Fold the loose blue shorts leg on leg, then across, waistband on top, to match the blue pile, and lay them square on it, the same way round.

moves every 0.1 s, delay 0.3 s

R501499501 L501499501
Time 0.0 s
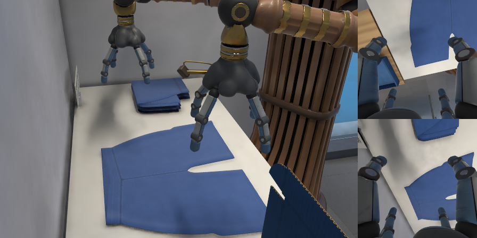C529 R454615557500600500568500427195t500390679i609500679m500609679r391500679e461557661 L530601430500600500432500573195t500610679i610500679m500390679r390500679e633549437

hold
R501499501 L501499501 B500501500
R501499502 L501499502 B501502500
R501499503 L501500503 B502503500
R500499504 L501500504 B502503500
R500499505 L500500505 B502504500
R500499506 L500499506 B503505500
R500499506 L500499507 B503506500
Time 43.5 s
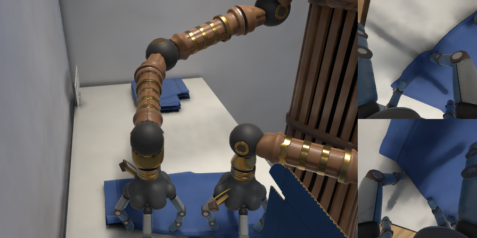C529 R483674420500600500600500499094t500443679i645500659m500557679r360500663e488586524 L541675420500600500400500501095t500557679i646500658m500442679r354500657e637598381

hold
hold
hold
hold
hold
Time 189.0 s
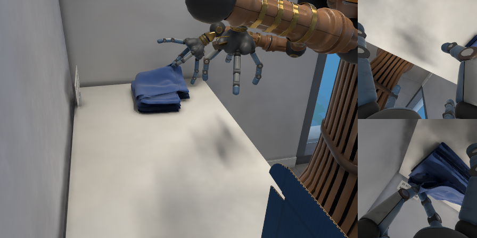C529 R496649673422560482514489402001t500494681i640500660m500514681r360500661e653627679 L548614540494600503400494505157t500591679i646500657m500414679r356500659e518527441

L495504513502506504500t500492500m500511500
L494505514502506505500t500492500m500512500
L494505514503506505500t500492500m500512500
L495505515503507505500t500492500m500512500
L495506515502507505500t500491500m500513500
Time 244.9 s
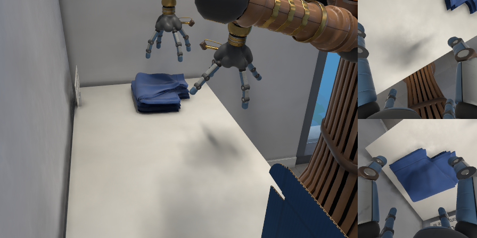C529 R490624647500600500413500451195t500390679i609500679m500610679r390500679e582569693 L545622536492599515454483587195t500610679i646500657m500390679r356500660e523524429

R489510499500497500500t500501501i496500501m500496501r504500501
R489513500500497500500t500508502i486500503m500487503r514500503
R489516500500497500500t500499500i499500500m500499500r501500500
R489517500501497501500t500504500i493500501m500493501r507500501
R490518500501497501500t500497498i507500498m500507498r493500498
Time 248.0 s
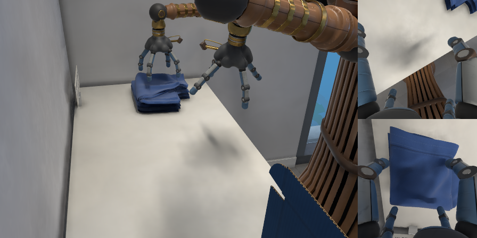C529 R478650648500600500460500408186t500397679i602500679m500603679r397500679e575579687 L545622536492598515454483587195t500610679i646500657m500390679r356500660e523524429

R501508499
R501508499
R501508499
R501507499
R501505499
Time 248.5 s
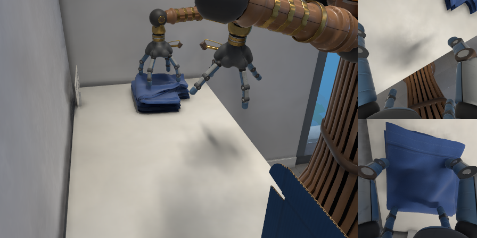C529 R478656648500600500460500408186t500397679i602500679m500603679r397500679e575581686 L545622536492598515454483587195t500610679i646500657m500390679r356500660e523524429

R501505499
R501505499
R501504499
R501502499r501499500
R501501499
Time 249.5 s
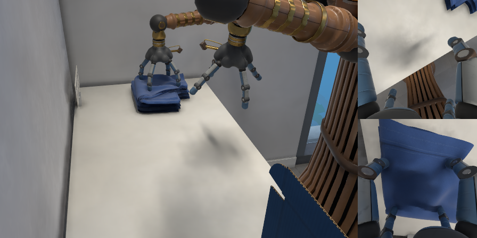C529 R478662647500600500460500408186t500397679i602500679m500603679r397500679e575584686 L545622536492599515454483587195t500610679i646500657m500390679r356500660e523525429

R501502499
R501502499r500500501
hold
hold
Ri501499500r502500500
hold
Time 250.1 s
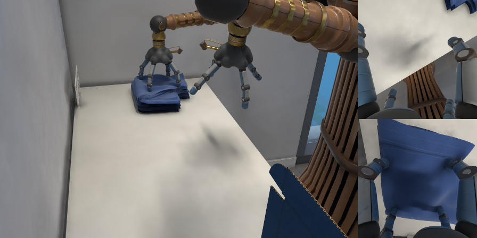C529 R478663647500600500460500408186t500397679i602500679m500603679r396500679e575585686 L545622536492598515454483587195t500610679i646500657m500390679r356500660e523524429

Rt500501500
Rr501501500
R501500499m499500500
R501499499
R501496499r502500501
R501494499t500500501
R501492499
R501490499
R501489499t500500499m501500500r500499500
R501488499t500500499
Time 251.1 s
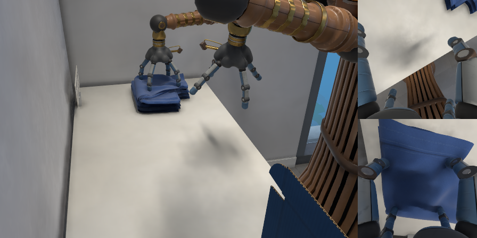C529 R478662648500600500460500409185t500397679i603500679m500603679r398500679e575584686 L545622536492599515454483587195t500610679i646500657m500390679r356500660e523525429

R501487499r499500499
R501486499e496490500
R501486499r499500500
R500484499
R501483499
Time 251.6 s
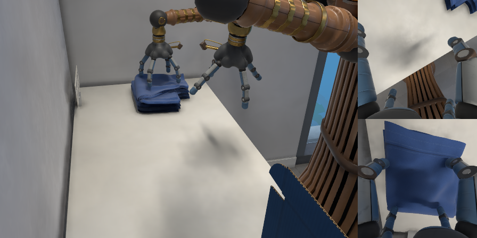C529 R478656648500600500460500409185t500397679i603500679m500603679r398500679e575582686 L545622536492599515454483587195t500610679i646500657m500390679r356500660e523524429

R501482499
R501482499
R501483499
R501486499
R500491499
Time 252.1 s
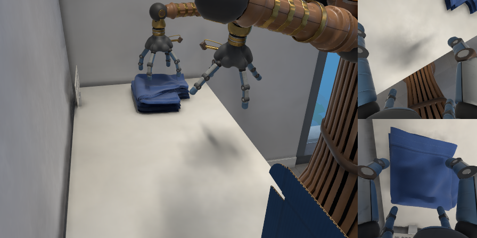C529 R478648648500600500460500409185t500397679i603500679m500603679r397500679e575577687 L545622536492599515454483587195t500610679i646500657m500390679r356500660e523524429

hold
R501498499
hold
Rt500501500i499500500m500499500
R500500499t500506500i493500500m500494500r506500500
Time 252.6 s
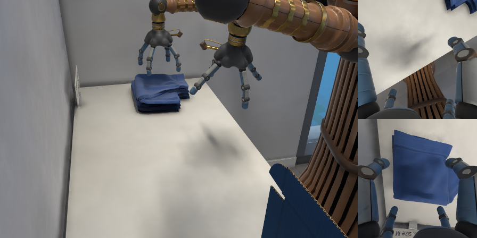C529 R478642648500600500460500408185t500397679i603500679m500603679r397500679e574574687 L545622536492599515454483587195t500610679i646500657m500390679r356500660e523524429

R497500499500501500500t500512500i488500500m500488500r511500500
R494501500i488500500m500488500r511500500
R493502500500502500500t500507500i488500500m500488500r511500500
R493502500500503500500t500504500i489500500m500489500r511500500
R492502501500503500500t500504500i494500500m500495500r509500500e491499494
R492503501500503501500t500506500i496500500m500496500r504500500e490499494
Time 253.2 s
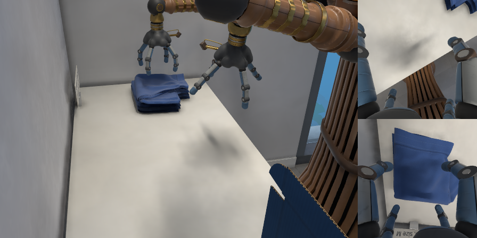C529 R476643648500600500458500409162t500409679i591500679m500590679r408500679e573575687 L545622536492598515454483587195t500610679i646500657m500390679r356500660e523524429

R493504500500503501500t500500501
R494505500500503500500t500506501i484500500m500483500r514500500
R495505500501503500500t500501500i499500500m500499500r502500500
R496505499501503501500t500503499i499500500m500499500r502500500
R497505500500503501500t500502499i507500500m500507500r494500500
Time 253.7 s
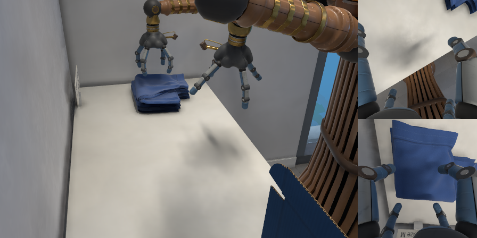C529 R471645649500600499453500412147t500414679i581500679m500581679r418500679e570575684 L545622536492598515454483587195t500610679i646500657m500390679r356500660e523525429

R498505500500502500500
R499505500500502500500t500501500
R500504499500502500500
R501503499
R501502499501501501500
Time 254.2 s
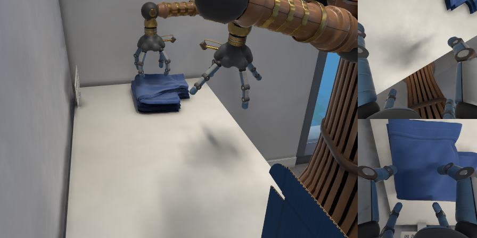C529 R469649649500600500449500414141t500419679i580500679m500580679r420500679e568577683 L545622536492599515454483587195t500610679i646500657m500390679r356500660e523524429

R501500499
R501499498500500500500
hold
hold
hold
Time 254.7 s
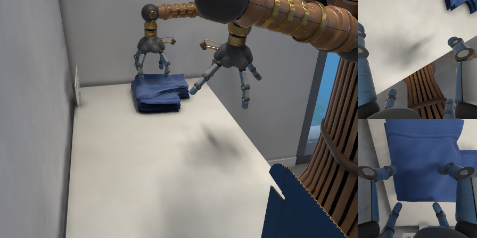C529 R468650649500600500447500415141t500419679i581500679m500580679r419500679e568578682 L545622536492599515454483587195t500610679i646500657m500390679r356500660e523524429

R501503499
R501508499
R501511499
R501511499
R501510499
R501508499e497502497
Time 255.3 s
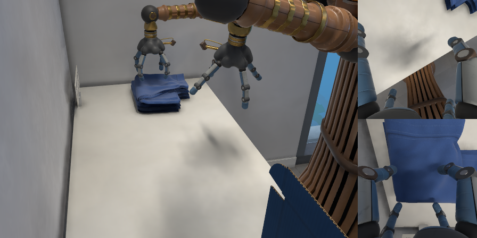C529 R468653649500600500447500415141t500419679i581500679m500580679r419500679e568579682 L545622536492598515454483587195t500610679i646500657m500390679r356500660e523524429

R501507499
R501507499
R501507499
R501505499
R501504499
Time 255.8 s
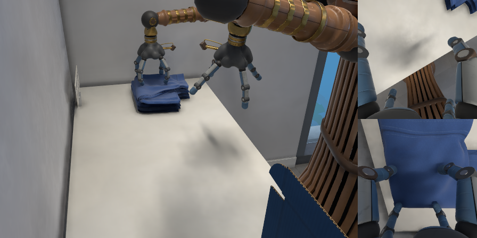C529 R468658649500600500447500415141t500419679i581500679m500580679r419500679e568581681 L545622536492598515454483587195t500610679i646500657m500390679r356500660e523524429

R501504499r500500499
R501503499
R501502499
hold
Rm499501500
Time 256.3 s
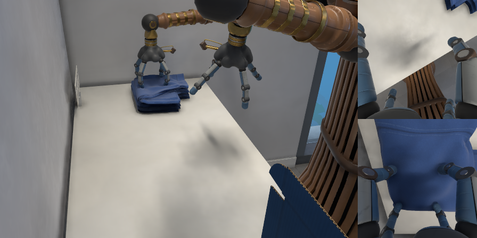C529 R468662649500600500447500415141t500419679i581500679m500580679r419500679e568584681 L545622536492598515454483587195t500610679i646500657m500390679r356500660e523524429

Ri500501500
Rr500501501
hold
R501498499
R500496499
R500493499
R501491499
R501490499
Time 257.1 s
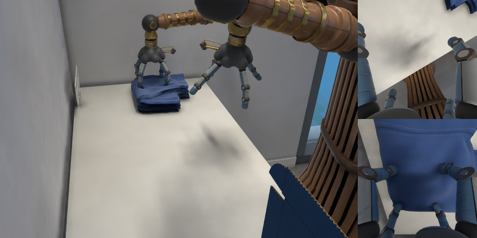C529 R468662649500600500447500415142t500419679i581500679m500581679r419500679e568584681 L545622536492599515454483587195t500610679i646500657m500390679r356500660e523524429

R501489499
R501488499r500499500
R501487499m501500500
R501485499e497491500
R501484499
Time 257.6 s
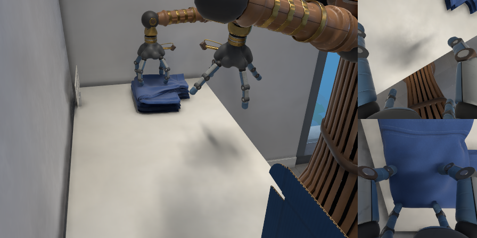C529 R468657649500600500447500415142t500419679i581500679m499581679r419501679e568582681 L545622536492599515454483587195t500610679i646500657m500390679r356500660e523524429

R501483499
R501483499
R501483499
R501484499
R501489499
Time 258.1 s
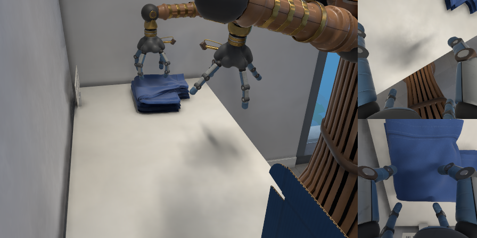C529 R468649649500600500447500415142t500419679i581501679m500581679r419500679e568578682 L545622536492599515454483587195t500610679i646500657m500390679r356500660e523524429

hold
hold
hold
hold
R502494498t500497500i503499500m500503500r497500500
R503489497t500491500i509499500m500508500r491500500
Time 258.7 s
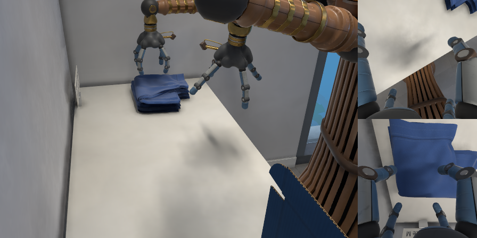C529 R468644649500600500447500415142t500419679i581501679m500581679r419500679e568575683 L545622536492599515454483587195t500610679i646500657m500390679r356500660e523524429

R505485495t500486500i514500500m500514500r486500500e498492500
R506483494t500484500i517500500m500517500r483500500e499489501
R508481493t500483500i517500500m500517500r483500500
R510481492t500487500i515500499m500515499r485500499
R513480490t500492500
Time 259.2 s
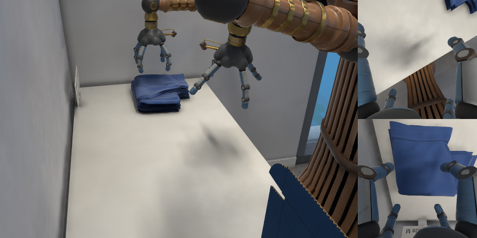C529 R470640648500600500447500415164t500408679i592500679m500592679r408500679e568573683 L545622536492599515454483587195t500610679i646500657m500390679r356500660e523524429

R515479489t500495500i504500500m500504500
R518479487t500498500
R520480486
R522482485e505492504
R524483484
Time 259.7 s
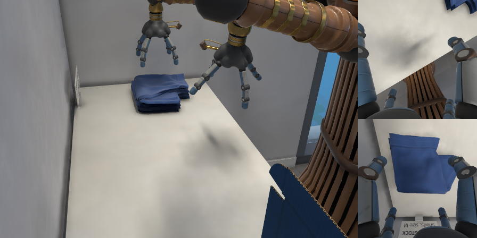C529 R476629643500600500447500415195t500390679i610500678m500610679r390500678e571568686 L545622536492599515454483587195t500610679i646500657m500390679r356500660e523524429

R525484483
R527486483
R528488483e507497504
R528489484e508485505
R528491484e510475507
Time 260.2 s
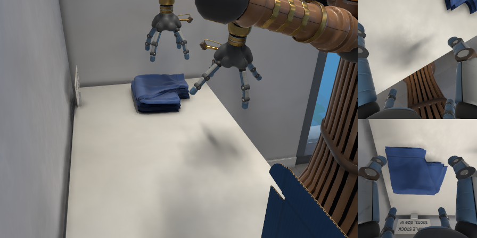C529 R489620635499600500447500415195t500390679i610500679m500610679r390500678e576565690 L545622536492599515454483587195t500610679i646500657m500390679r356500660e523525429

R528493485e509485505
R527494487e507495503 L501499499
R525496488e508498504
R523497490
R520497491
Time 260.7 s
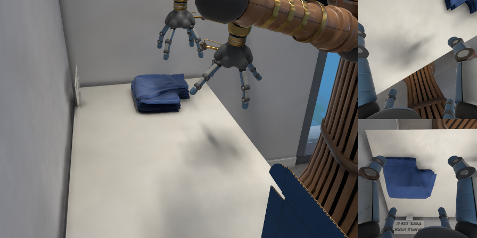C529 R504615627499600501447500415195t500390679i610500679m500610679r390500678e583557693 L545622536492598515454483587195t500610679i646500657m500390679r356500660e523525429

R517498493
R514499494
R508499496
hold
hold
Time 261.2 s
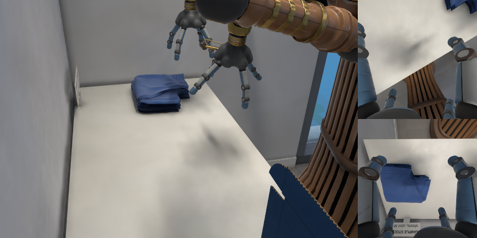C529 R515614622500600500447500415195t500390679i610500679m500610679r390500678e587557696 L545622536492599515454483587195t500610679i646500657m500390679r356500660e523525429

hold
hold
hold
hold
hold
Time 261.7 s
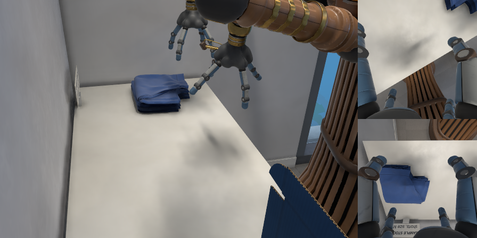C529 R516614622500600500447500415195t500390679i610500679m500610679r390500678e588557696 L545622536492599515454483587195t500610679i646500657m500390679r356500660e523525429

hold
hold
hold
hold
hold
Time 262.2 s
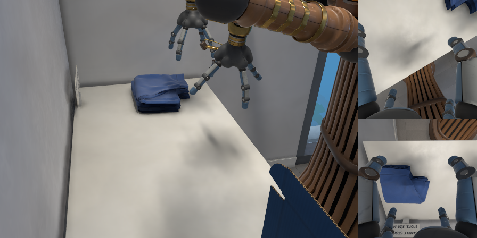C529 R516614622500600500447500415195t500390679i610500679m500610679r390500678e588557696 L545622536492599515454483587195t500610679i646500657m500390679r356500660e523525429

done
